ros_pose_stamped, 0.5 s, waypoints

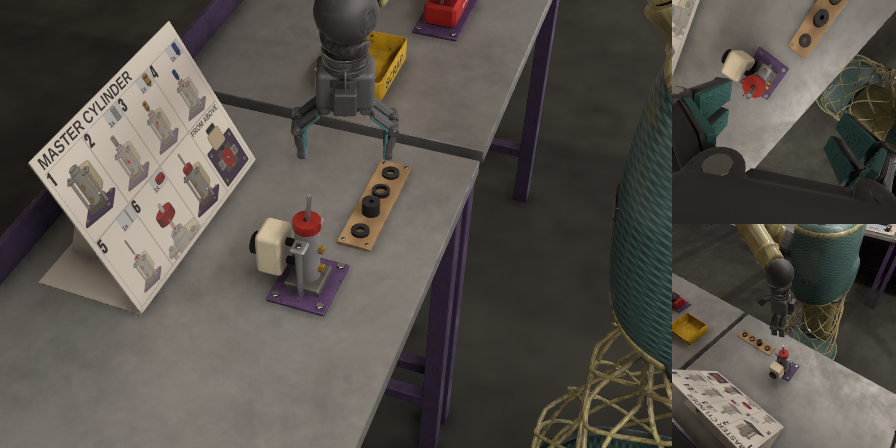R 602 85 267, 0 0 -100, -97 -24 0, 112. Base. Camera 298 1273 1227, 19 -72 -67, -97 -26 0
pose: {position: {x: 0.6024, y: 0.0849, z: 0.2669}, orientation: {x: -0.787, y: 0.617, z: 0.002, w: 0.002}}
gripper: {position: 0.1120}
base: {forward: 0.0000, left: 0.0000, turn_left: 0.000}

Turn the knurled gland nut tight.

finished: true
